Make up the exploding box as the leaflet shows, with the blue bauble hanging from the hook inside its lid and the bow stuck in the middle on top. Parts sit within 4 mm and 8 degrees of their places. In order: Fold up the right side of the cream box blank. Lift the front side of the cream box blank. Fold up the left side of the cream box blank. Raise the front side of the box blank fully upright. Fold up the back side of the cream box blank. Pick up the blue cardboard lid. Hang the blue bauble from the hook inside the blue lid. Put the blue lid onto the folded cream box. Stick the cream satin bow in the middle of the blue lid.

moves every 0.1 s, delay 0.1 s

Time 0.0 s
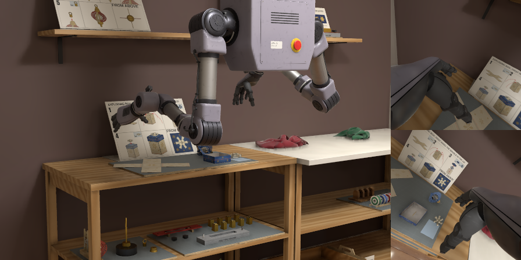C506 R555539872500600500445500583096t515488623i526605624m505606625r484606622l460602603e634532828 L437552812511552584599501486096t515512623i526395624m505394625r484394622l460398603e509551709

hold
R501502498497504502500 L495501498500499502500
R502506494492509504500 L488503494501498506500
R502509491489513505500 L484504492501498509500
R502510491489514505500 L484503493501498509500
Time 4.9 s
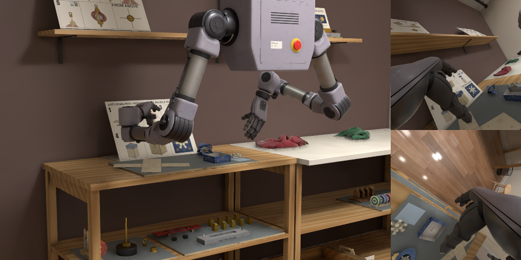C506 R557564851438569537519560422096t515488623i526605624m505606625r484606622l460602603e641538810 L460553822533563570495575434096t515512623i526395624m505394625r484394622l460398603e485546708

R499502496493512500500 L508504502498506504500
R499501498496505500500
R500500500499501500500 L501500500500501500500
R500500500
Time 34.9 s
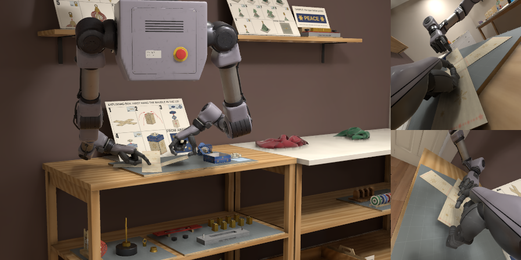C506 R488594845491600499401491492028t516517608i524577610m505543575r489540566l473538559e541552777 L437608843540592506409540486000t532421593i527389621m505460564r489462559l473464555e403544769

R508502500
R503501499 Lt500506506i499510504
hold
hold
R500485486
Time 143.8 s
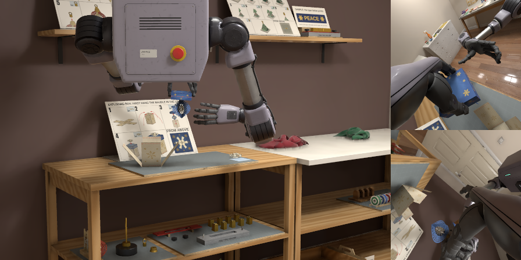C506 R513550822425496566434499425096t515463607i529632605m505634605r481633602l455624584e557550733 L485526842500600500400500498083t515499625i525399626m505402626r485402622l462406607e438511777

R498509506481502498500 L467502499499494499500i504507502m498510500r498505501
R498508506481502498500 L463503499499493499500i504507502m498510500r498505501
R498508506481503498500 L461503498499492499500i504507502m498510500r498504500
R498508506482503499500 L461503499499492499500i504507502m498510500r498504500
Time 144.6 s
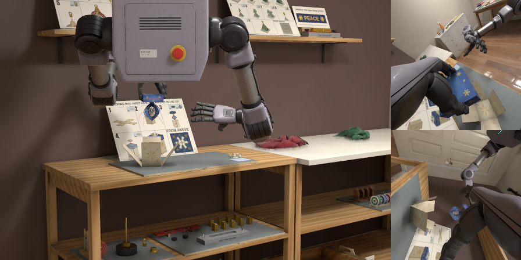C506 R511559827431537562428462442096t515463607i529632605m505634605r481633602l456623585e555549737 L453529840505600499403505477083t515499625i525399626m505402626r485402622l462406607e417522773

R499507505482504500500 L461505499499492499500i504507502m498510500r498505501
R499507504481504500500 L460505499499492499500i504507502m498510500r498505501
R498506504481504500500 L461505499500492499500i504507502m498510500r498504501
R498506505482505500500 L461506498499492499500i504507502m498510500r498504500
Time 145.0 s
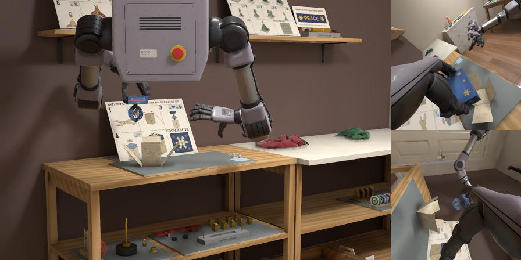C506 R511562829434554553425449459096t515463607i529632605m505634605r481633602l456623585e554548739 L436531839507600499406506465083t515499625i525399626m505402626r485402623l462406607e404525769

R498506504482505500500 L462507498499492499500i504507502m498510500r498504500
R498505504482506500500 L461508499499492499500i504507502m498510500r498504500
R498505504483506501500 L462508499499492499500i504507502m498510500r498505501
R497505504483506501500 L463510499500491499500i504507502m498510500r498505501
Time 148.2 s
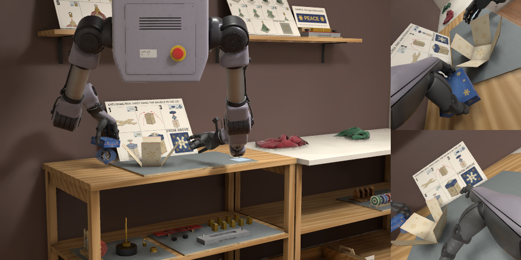C506 R493583845408539492492502600096t515463607i529632605m505634605r481633602l456623585e539547748 L407575838492600501434495425083t515498625i525399626m505402626r485402622l462406607e388541744

Li504507502m498510500r498505501
Lt500476499i504507502m498510500r498504501
Li504508502m498510500r498504500
Li504508502m498510500r498504500
Li504508502m498510500r498504500
R497502500 L501500500i504507502m498511500r498505501
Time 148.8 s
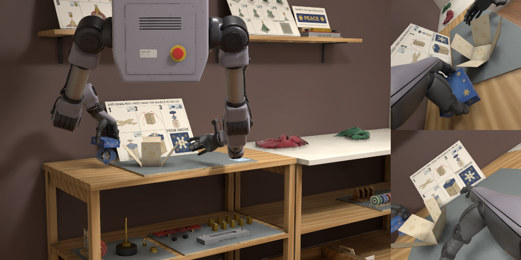C506 R492584845408538494495502600096t515463607i529632605m505634605r481633602l456623585e538547747 L407576838492600501434495425083t515498625i525399626m505402626r485402622l462406607e388541744

R488506499500500501500 L503500500i504507502m498511500r498506501
R478509499500500502500 L505500500i504508502m498511500r498506501
R474509499 L506500500i504508502m498511500r498505501
R473507499500500501500 L507500500i504508502m498511500r498505501
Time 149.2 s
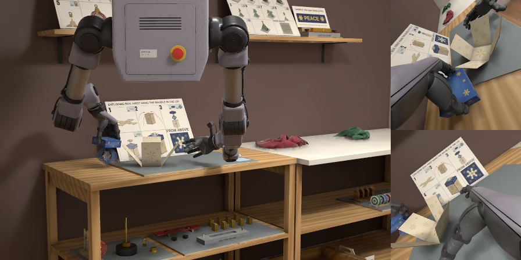C506 R486587845407537494495502600096t515463607i529632605m505634605r481633602l456623585e534547748 L409576838492600501434495425083t515498625i525399626m505402626r485402622l462406607e389541744

R473505499 L507500500i505507502m498510500r498505501
R473503499 L507500500i505507502m498510500r498504501
R477501499 L508500501500500499500i505507502m498510500r498504500
R483500499500500500500 L509500501500500498500i505508502m498510500r498504500
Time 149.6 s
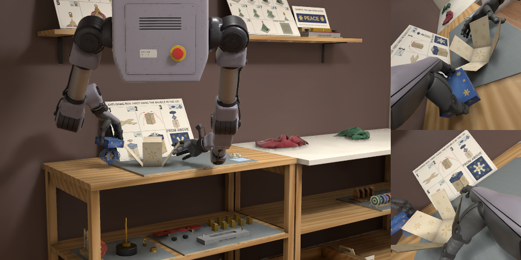C506 R474589844407536494495502600096t515463607i529632605m505634605r481633602l456623585e527547748 L412576838492600501434495425083t515498625i526398626m505402626r485402623l462406607e391542745

R488500499 L510500501500500497500i505508502m498510500r498504500
R491500499 L510500500500500496500i504508502m498511500r498505501
R491500499 L509500500500500496500i505507502m498511500r498506501
R491500499 L509500501501500496500i505507502m498511500r498506501
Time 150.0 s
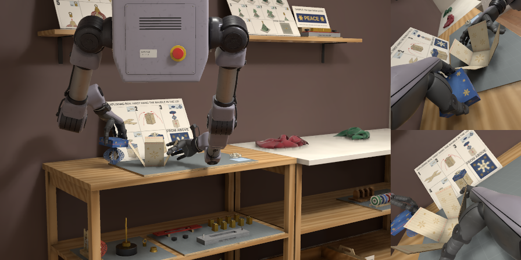C506 R469589844407536494495502600096t515463607i529632605m505634605r481633602l456623585e524547748 L416576839497600500434498425083t515498625i525399626m505402626r485402622l462406607e393543745

R490500499 L511500501501500494500i505507502m498510500r498505501
R489500500 L513500501500500493500i504508502m498510500r498505501
R489500500 L512500500500500494500t501475499i504508502m498510500r498505501
R489500500 L512499501501500495500i505507502m498510500r498504501
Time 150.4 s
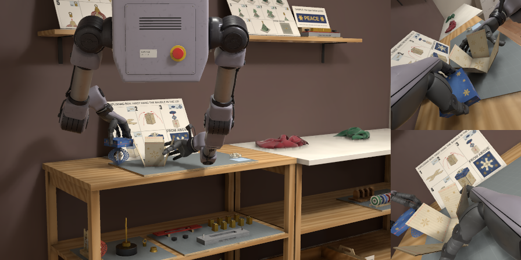C506 R464589843407536494495502600096t515463607i529632605m505634605r481633602l456623585e521546748 L421576839505600501434504425083t515498625i525399626m505402626r485402622l462406607e395543745

R489500499 L512500501500500497500i505507502m498510500r498504500
R491500499t500502502i500497503m500497503r500498502l501497504 L510500500i505507502m498510500r498504500
R495499500500500502500t500505504i499495505m500495505r501495505l501496505 L506500500t501476499i505508502m498510500r498504500
R498498500500500503500i499495505m500495505 L503500500i504508502m498511500r498505501
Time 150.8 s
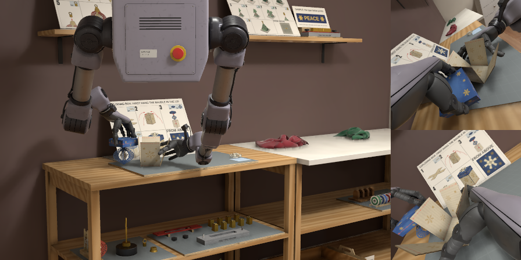C506 R460589843407536494495503600096t515463608i529631606m505632607r481632603l456621587e519546748 L426575839509600501434507425083t515498625i526398626m505402626r485402622l462406607e397544745

R498498500500500503500t500504502i499495504m500495504r500496504 L502500500i505508502m498511500r498506501
R498498500500500503500t500502501m500499500r501495505l501497503 Li505507502m498511500r498506501
R499497500500500503500t500507504i500495503m500497501r501494506l501497503 L501500500i505507502m498510500r498505501
R499497500500500503500t499512508i500492504m500496502r501494505l501497503 Li505507502m498510500r498505501
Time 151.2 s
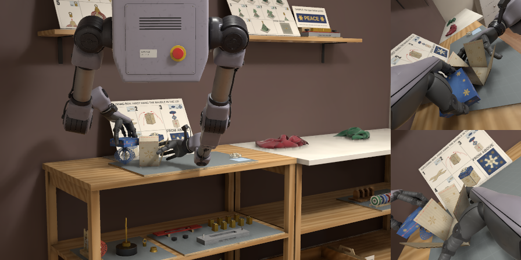C506 R460588843405531494495502600096t515468611i528625611m505627611r482626609l457617591e518545749 L427575839509600501434507425083t515498625i526399626m505402626r485402622l462406607e398544745

R499498500500500503500t499512507i500493504 L501500500i505508502m498511500r498505501
R499498500499500503500i500495503m500496503r500497502l500498502 Li505508502m498511500r498504501
R499498500499500502500t500503501i500499501l500498502 L501500501i505508502m498510500r498504500
R500497500500500503500t501498499m500499501r500498501 Li505507502m498510500r498504500
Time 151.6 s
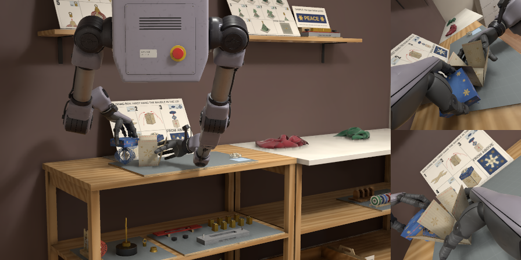C506 R459586843404527494494503600096t514480618i527618615m505623614r482620613l457615593e518545750 L427576839509600501434507425083t515498625i525399626m505402626r485402623l462406607e398544745

R500497500500500503500t501496498i500502499r500498501l500498502 L501500500i505507502m498510500r498504500
R499498500500500502500t500497499i500501500 Li505508502m498511500r498505501
Rt500499500 Li505508502m498511500r498506501
Rt500501501i500499501 Li505508502m498511500r498506501
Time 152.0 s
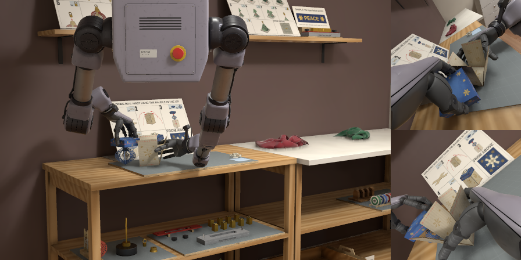C506 R459585843403524494494503600096t515477617i528619615m505622614r483618614l458613595e518545750 L428576839509600501434507425083t515498625i525399626m505402626r485402622l462406607e398544745

Rt500503502i500497502m500499501r500499501 Li505507502m498511500r498505501
Rt500505503i500495503m500497503r500497502l501498502 Li505507502m498510500r498505501
Rt500508503i500494503m500495503r500496503l501497503 Li505507502m498510500r498505501
Rt500509503i500495503 Li505508502m498511500r498504501
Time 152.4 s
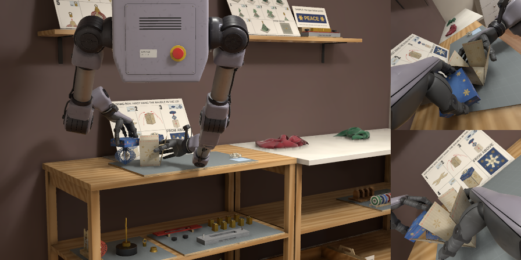C506 R459585843403524494494503600096t515481620i527616617m505620616r483616616l458612596e517545750 L428576839509600501434507425083t515498625i526398626m505402626r485402622l462406607e398544745

Rt500514502i499490505m500491505r500496503l501496503 Li505508502m498510500r498504500
Rt500512502r501494504l501494504 L501500500i505508502m498510500r498504500
Ri500493503 Li505507502m498510500r498504500
Li505507502m498511500r498505501
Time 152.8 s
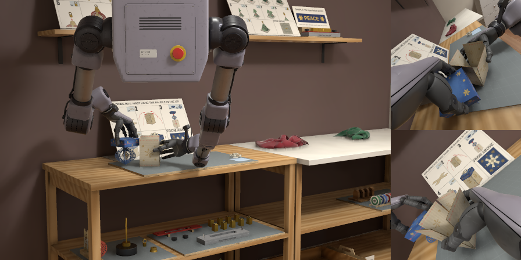C506 R459585843403524494494503600096t515495623i526606622m505611621r483611620l459606601e517545750 L428576839509600501434507425083t515498625i525399626m505402626r485402622l462406607e398544745

Li505508502m498511500r498506501
Ri500498501m500499500r500499500 Li505508502m498511500r498506501
Rt500501500i500498501m500498501r500499500l500499501 Li505508502m498511500r498505501
Rt500502500i500498501r500498500 Li505507502m498511500r498505501
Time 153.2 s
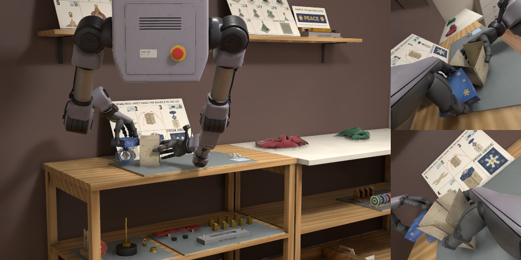C506 R459585843403524494494503600095t515497623i526604623m505610621r484608621l460604602e517545750 L428576839509600501434507425083t515498625i525399626m505402626r485402622l462406607e398544745

Rt500507503i500494504m500494504r500496501l501497502 Li505507502m498510500r498505501
Rt500508503i500494503m500494503r501495501l501496502 Li505507502m498510500r498504501
Ri500493503 Li505508502m498510500r498504500
Rt500507502i500493502m500497501r500496500l501497501 L501500500t502476499i505508502m498510500r498504500
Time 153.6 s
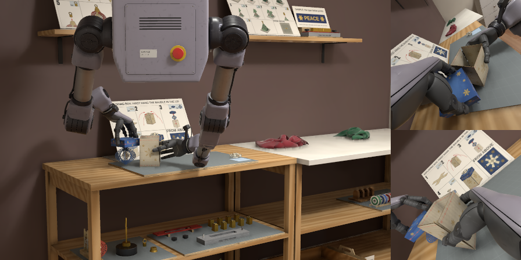C506 R459585843403524494494503600090t515498625i526603625m505604625r484604622l461600604e517545750 L428576839509600501434507425083t515498625i526398626m505402626r485402623l462406607e398544745

Rt500510502i500495502m500498501 Li505508502m498510500r498504500
Ri500496501l500499501 Li505507502m498511500r498505501
R500500500t501512502i500495501 Li505507502m498511500r498506501
Rt501514502i500490502m500495500r500499500l500499501 Li505508502m498511500r498505501
Ri500490502r500496500l501496502 Lt501476499i505508502m498511500r498505501
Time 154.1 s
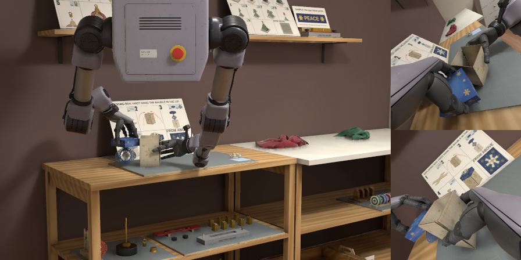C506 R459585843403524494494503600088t514499626i526602625m505602626r484600622l461598605e518545750 L428576839509600501434507425083t516498625i526398626m505402626r485402622l462406607e399544745

Li505508502m498510500r498505501
Li505508502m498511500r498505501l500501500
Lt500476499i505507502m498511500r498504500
Li505507502m498511500r498504500
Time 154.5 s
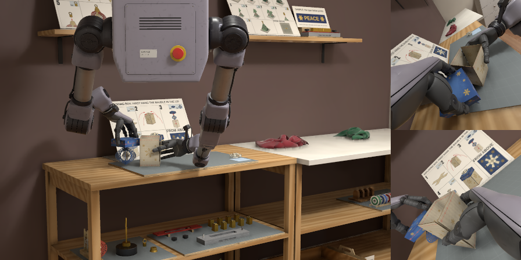C506 R459585843403524494494503600085t515499626i525599626m505599626r485599621l462595607e518545750 L428576839509600501434507425083t516498625i525399626m505402626r485402623l462406607e399544745

Rt500513501i500494501 Li505508502m498511500r498504500
Li505508502m498511500r498505501
Li505508502m498511500r498506501
Rt500510501i501495501m500497500r500496501l500498501 Li505508502m498511500r498506501
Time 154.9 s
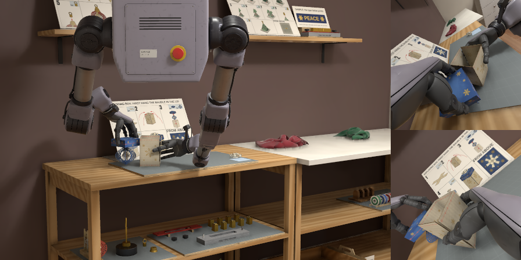C506 R459585843403524494494503600082t514502626i525599626m505599626r485599621l462595607e518545750 L428576839509600501434507425083t515498625i525399626m505402626r485402622l462406607e399544745

Li505507502m498511500r498505501
Ri501496501 Li505507502m498511500r498505501
Ri501496501 L495496500i505508502m498511500r498505501
Ri501496501r500497501l500499500 L489492499500501499500i505508502m498511500r498504501
Ri501495501 L486484499500502499500i505508502m498510500r498504500
Ri501495501l499500500 L488475500500504499500i505507502m498510500r498504500
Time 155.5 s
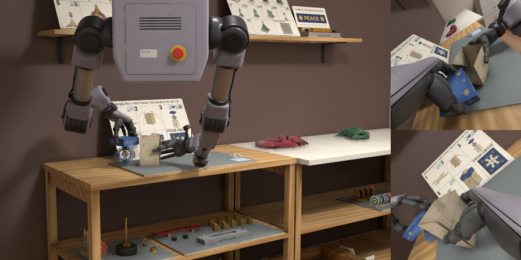C506 R459585843403524494494503600082t514502626i525599626m505598626r485599622l462594607e518545750 L426574839509600501434507425083t515498625i525399626m505402626r485402622l462406607e397544745

Ri501495501r500497500l499502499 L493469500500506498500i505507502m498510500r498504500
Ri501496501r500498500l498503499 L497468500500507498500i505508502m498511500r498505501
Rt501510501i501496501l499501499 L501468500500509498500i505508502m498511500r498506501
Ri501496501r500497501l499501499 L503468501500511498500i505508502m498511500r498505501
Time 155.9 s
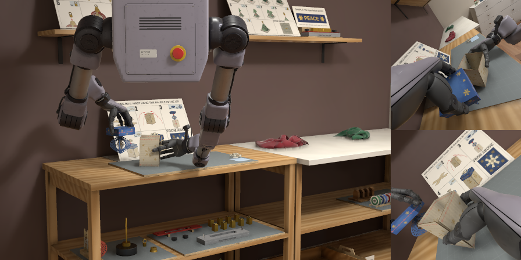C506 R459585843403524494494503600082t514502626i525599626m505598626r485599622l462593608e518545750 L423562839512599501428509431083t515498625i526399626m505402626r485402622l462406607e392540749

Ri501495501r500496501l499501500 L504468501500512498500i505508502m498511500r498505501
Ri501495501r500496501l498502499 L505468501500513498500i505507502m498511500r498505501
Ri501495501r499498500l498502499 L505475500500512498500i505507502m498510500r498504501
Ri501495502m500497501r499498500l498500500 L504481500500509499500i505508502m498510500r498504501
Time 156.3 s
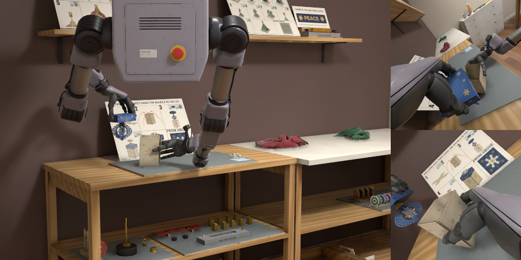C506 R459585843403524494494503600082t515502626i525599626m505599626r485599622l462593607e518545750 L424548839514599499418511445083t515498625i525399626m505402626r485402622l462406607e392534756

Rt500509501i501496501r499498500l500501500 L503489500500505499500i505508502m498510500r498504500
Ri501495501r499497501 Li505508502m498510500r498504500
Ri501493501r499497501 L500500500i505508502m498510500r498504500
Ri501495501r499497501 Li505508502m498511500r498505501
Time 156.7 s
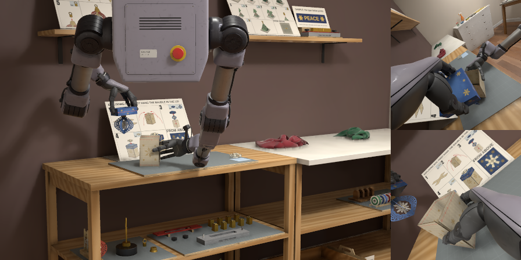C506 R459585843403524494494503600082t515502626i525599626m505598626r485599622l462594607e518545750 L426543839516599498413513452083t515498625i525399626m505402626r485402622l462406607e393531760

Rt499509501i501495501r499498500 Li505508502m498511500r498505501
Ri501496501r499498500 Li505508502m498511500r498505501
Ri501496501r499498500 L500500500i505507502m498510500r498505501
Ri501496501r499497501 L506499500500503501500i505507502m498510500r498504501
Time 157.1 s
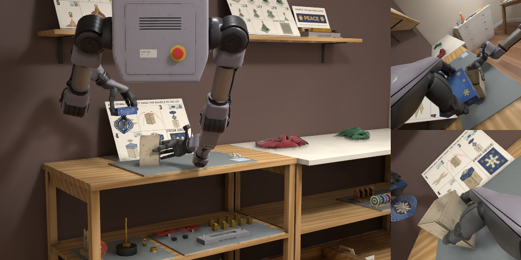C506 R459585843403524494494503600082t514501626i525598626m505598626r485599622l462594607e518545750 L426543839516599498413513452083t515498625i525399626m505402626r485402622l462406607e393531760

Rt500511501i501494501m500495500r499497501l500499500 L514498501501508502500i505508502m498510500r498504501
Ri501493501r499497501 L521498502502512502500i505508502m498510500r498504500
Ri501494501r499498500 L526498502502515502500i505508502m498510500r498504500
Ri501495501r499498500 L528498501502515502500i505508502m498510500r498504500
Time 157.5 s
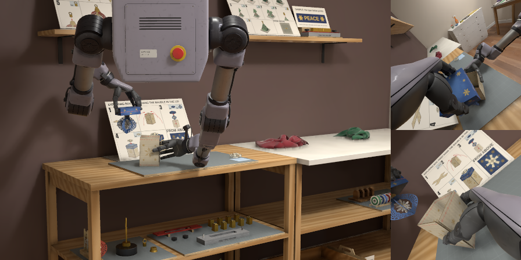C506 R459585843403524494494503600081t514502626i525598626m505598626r485599623l463592608e518545750 L431542839513599498408511462083t515498625i525399626m505402626r485402623l462406607e397530763

Ri501495501r499498500l499503499 L528497501502515502500i505508502m498511500r498505501
Rt501511501i501495501r499497501l499503499 L528498501502515501500i505508502m498511500r498505501
Ri501495501r499497501 L528499502502514501500i505508502m498511500r498505501
Ri501495501r499497501l499500500 L527504502501512501500i505507502m498510500r498505501
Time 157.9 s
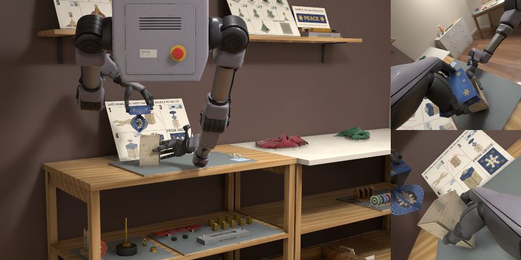C506 R459585843403524494494503600081t514502626i525598626m505598626r485599622l462592608e518545750 L443541840510599498402510484083t515498625i525399626m505402626r485402622l462406607e407526769

Rt500510501i501495501r499498500 L525508501501509501500i505507502m498510500r498504501
Ri501495501r499499500 L519515500501506501500i505508502m498510500r498504501
Ri501495501r499499500 L513521500502503502500i505508502m498510500r498504500
Ri501495501r499498500 L507522500502500502500i505508502m498510500r498504500
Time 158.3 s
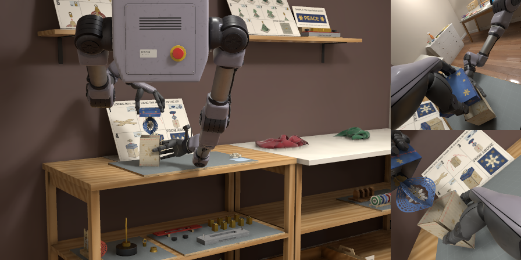C506 R459585843403524494494503600081t515502626i525598626m505598626r485599623l462593608e518545750 L453545841508600498400508499083t515498625i526399626m505402626r485401623l462406607e415524771

Ri501495501r499497500 L503518501502498502500i505508502m498510500r498504500
Ri501495501r499497500 L501515500502499502500i505508502m498511500r498505501
Ri501495501r499497501 L502513500503500503500i505508502m498511500r498505501
Ri501495501r499497501 L503513499504500506500i505508502m498511500r498505501
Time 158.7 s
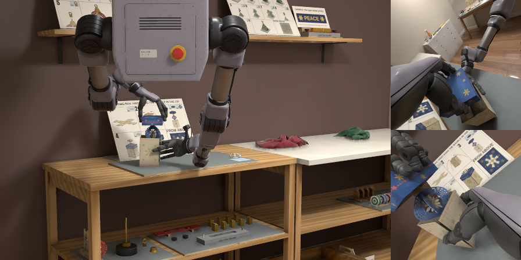C506 R459585843403524494494503600081t515502626i525598626m505598626r485599622l462593608e518545750 L455553841505600501400505498083t515498625i525399626m505402626r485402622l462406607e417527769

Ri501495501r499497501 L504513498505500507500i505507502m498510500r498504501
Ri501495501r499498500 L505511496506500508500i505507502m498510500r498504501
Ri501495501r499498500 L506510495507501510500i505508502m498510500r498504501
Ri501495501r499498500 L505506496506501508500i505508502m498510500r498504500
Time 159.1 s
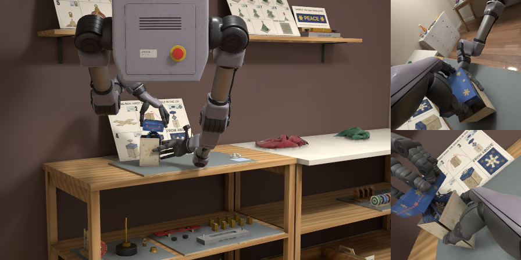C506 R459585843403524494494503600081t515502626i525598626m505598626r485599623l462593608e518545750 L456559840495600508400495498083t515498625i526398626m505402626r485401623l462406607e420531766

Ri501495501r499497500 L502502498i505508502m498510500r498504500
Ri501495501r499497501 L500500500i505508502m498510500r498504500
Ri501495501r499497501 Li505508502m498511500r498505501
Ri501495501r499497501 Li505508502m498511500r498506501
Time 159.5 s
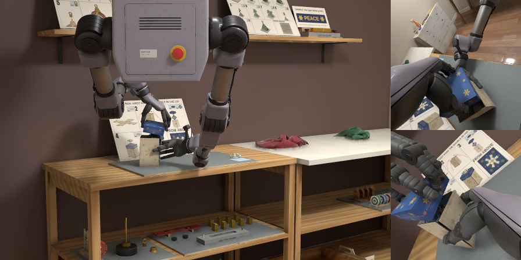C506 R459585843403524494494503600081t515502626i525598626m505598626r485599622l462593608e518545750 L457560840488598513401488499084t515499624i526398626m505402626r485401622l462406607e423534763

Ri501495501r499498500 Li505508502m498511500r498506501
Ri501495501r499498500 Li505508502m498511500r498505501
Ri501495501r499498500 L500503500i505508502m498511500r498505501
Ri501495501r499497500 L500507500i505508502m498511500r498505501
Ri501495501r499497500 L499509500i505508502m498511500r498505501
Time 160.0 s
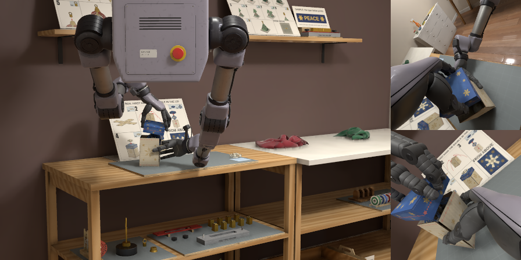C506 R459585843403524494494503600081t515502626i525598626m505598626r485599623l462593608e518545750 L458561840488598513401488499084t515499624i526398626m505401626r485401622l462407607e423534763

Ri501495501r499497501 L499509500i505508502m498511500r498505501
Ri501495501r499497501 L500508500i505508502m498511500r498505501
Ri501495501r499497501 L500508500i505508502m498511500r498504501
Ri501495501m499495500r499498500 L500506500i505508502m498511500r498504501
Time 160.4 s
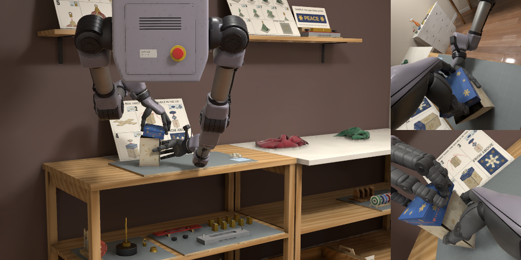C506 R459585843403524494494503600081t515502626i525598626m505598626r485599623l462593608e518545750 L457565840488598513401488499084t515499624i526398626m505401626r485401622l462407607e423534762

Ri501495501m499495500r499498500 Li505508502m498511500r498504501
Ri501495501r499498500 L497500500i505508502m498511500r498504500
Ri501495501r499497500 L493499500i505508502m498511500r498503500
Ri501495501m499496500r499497501 L490499500i505508502m498511500r498504500
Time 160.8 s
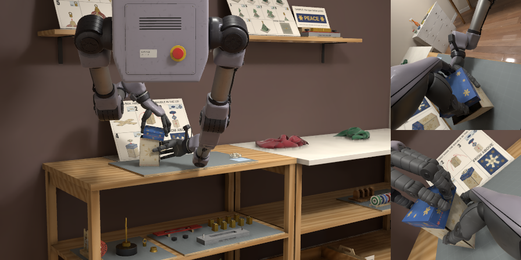C506 R459585843403524494494503600081t515502626i525598626m505598626r485599622l462593608e518545750 L457566840488598513401488499084t515499624i526398626m505401626r485401623l462407607e423535762

Ri501495501m499496500r499497501 L489500500i505508502m498511500r498505501
Ri501495501r499497501 L492500500i505508502m498512500r498505501
Ri501495501r498498500 Li505508502m498512500r498505501
Ri501495501m499495500r498498500 L500500502i505508502m498512500r498505501
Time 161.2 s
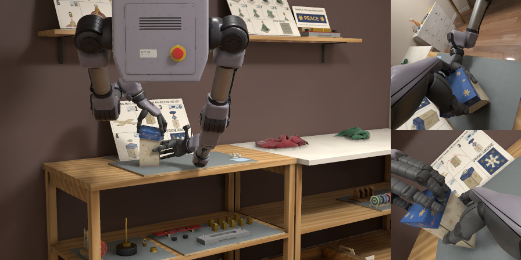C506 R459585843403524494494503600081t515502626i525598626m505598626r485599623l462593608e517545750 L453566840488598513401488499084t515499624i526398626m505401626r485401622l462407607e420535762

Ri501495501m499495500r498498500 L500500505i505508502m498512500r498505501
Ri501495501r499497501 L499499505i505508502m498511500r498504501
Ri501495501r499497501 Li505508502m498511500r498504501
Ri501495501m499496500r499497501 L500501502497499500500i505508502m498511500r498504501
